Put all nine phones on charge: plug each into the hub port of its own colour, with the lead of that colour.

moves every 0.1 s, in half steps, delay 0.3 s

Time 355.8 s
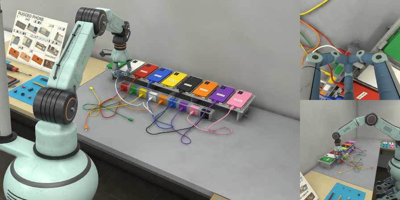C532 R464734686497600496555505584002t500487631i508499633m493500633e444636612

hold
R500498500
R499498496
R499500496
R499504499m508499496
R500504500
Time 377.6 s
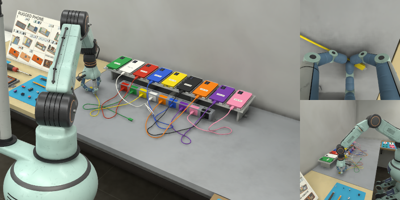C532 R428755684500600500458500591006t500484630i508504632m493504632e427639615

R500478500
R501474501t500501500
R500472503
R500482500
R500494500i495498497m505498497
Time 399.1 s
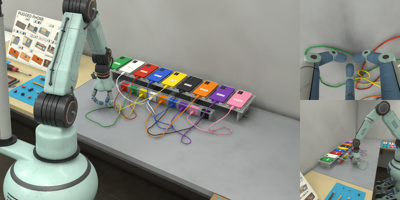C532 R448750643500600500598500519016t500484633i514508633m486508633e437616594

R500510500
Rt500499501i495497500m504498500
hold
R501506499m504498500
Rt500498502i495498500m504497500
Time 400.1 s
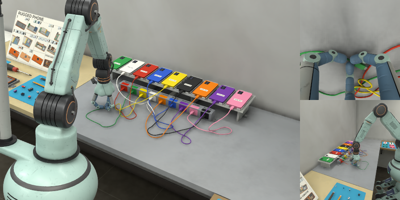C532 R448755643500600500598500520007t500484631i507504633m491505633e438620597

hold
hold
R500498500i495497497
R500492500
R501486499
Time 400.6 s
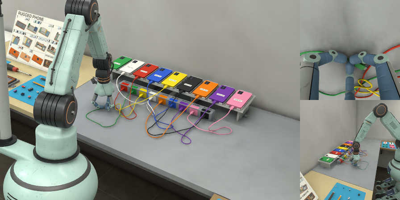C532 R448755643500600500598500520006t500484631i507504632m492504632e438620597

R500478500t500502500m506498497
R500472500i495498497
R500472500i494498497
R500482500t500502499
Rm506498497
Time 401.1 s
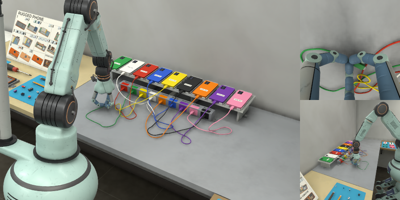C532 R448752643500600500598500520004t500486631i507502632m492503632e438618595

hold
R500500500
Rt500501500i493498496m507499496
R499498501
R492490515500494500500
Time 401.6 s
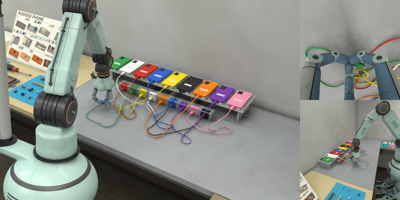C532 R448748643500600500598500520002t500488631i507501633m492502633e437616593

R484480533499488501500
R475466561497478503500
R465456584496470504500
R464452596495462507500
R470454601495456507500
R484462604495454507500m507499496
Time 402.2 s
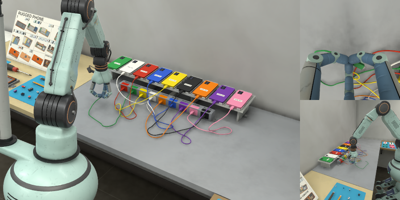C532 R444742653499600498595501533002t500489631i507501633m492502633e435616594

R496472610497454508500
R511488609498456510500
R522502597498460510500t500501500
R526512569500468506500
R521514538500482503500
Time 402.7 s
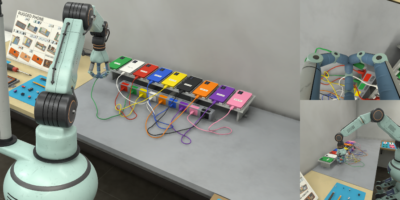C532 R439732681494600492573510568002t500489631i507501633m492502633e433629607

R512508516501492501500
hold
hold
hold
R505496512
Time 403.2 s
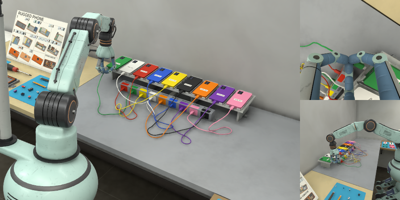C532 R443734694492599489557513581001t500489631i507501633m492502633e435647618

R508494520500500503500
R508498517
R507504507
R506504503
R506504503
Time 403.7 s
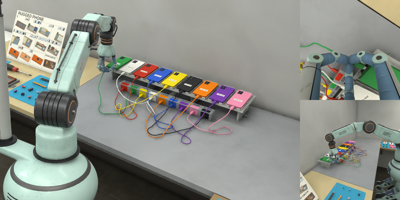C532 R444733696491599489557514581001t500489631i507501633m492502633e436650620

R504500504
R503498506
R504498507
R504500507i493499496
R504500504
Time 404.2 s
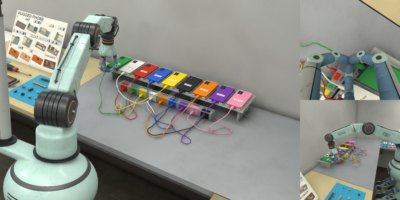C532 R445734698491599489557514581001t500489631i507501633m492501633e436653621

hold
Rm508499496
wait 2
R503500503t500502499i492499496
R505500506
R507500507
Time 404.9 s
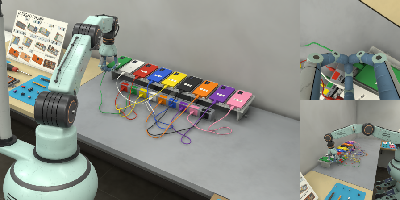C532 R446734699491599489557514581001t500489631i507500633m492501633e436655621

R507500507
hold
hold
R503498500
R500498497i493499496m507499496
